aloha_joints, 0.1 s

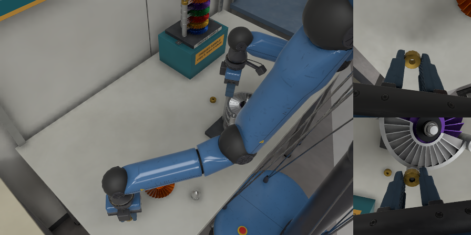R joints -42 4 105 0 -109 14, 356 36 193, 0 0 -100, -47 88 0, 27. L joints 56 14 70 0 -83 84, 323 574 69, 0 1 -100, -65 -76 0, 26. Torso joints 845. Base. Camera -33 725 1004, 43 -45 -78, -73 -68 -1
[0.971, 0.236, 1.223, -0.007, -1.457, 1.469, 0.28, -0.738, 0.065, 1.833, 0.000, -1.895, 0.251, 0.28, 0.845, 0.000, 0.000, 0.000]

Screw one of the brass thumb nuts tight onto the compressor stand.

[0.970, 0.237, 1.223, -0.007, -1.457, 1.470, 0.00, -0.739, 0.066, 1.828, -0.001, -1.892, 0.765, 0.00, 0.845, 0.000, 0.000, 0.000]
